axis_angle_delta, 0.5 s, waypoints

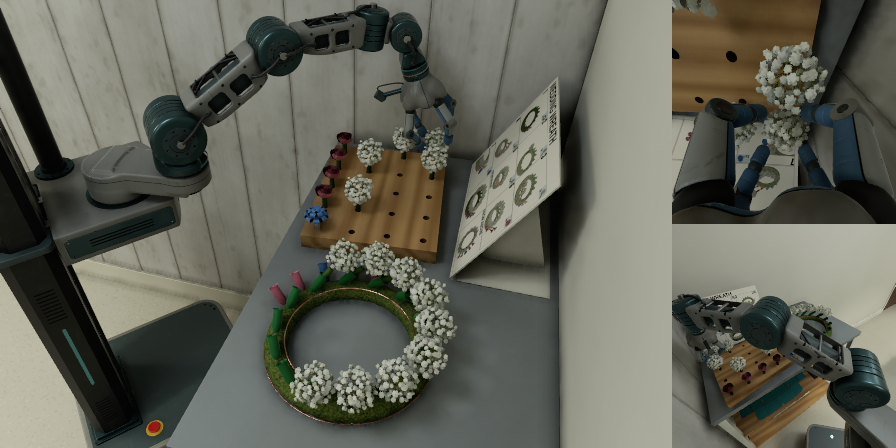R 757 -255 110, 26 -21 -94, 96 12 24, 66, tips 0 -43 157, 42 0 157, 0 42 157, -43 0 157. Base. Camera -19 -1117 796, 38 66 -65, 86 -51 -2

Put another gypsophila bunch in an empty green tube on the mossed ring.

position: 0.5 -0.2 -1.3; rotation: -0.81 -0.59 -0.03 0.5; gripper: 5.0; thumb: 0.0 0.8 0.0; index: -0.8 0.0 0.0; middle: 0.0 -0.9 0.0; ring: 0.8 0.0 0.0
base: 0.0 0.0 0.0
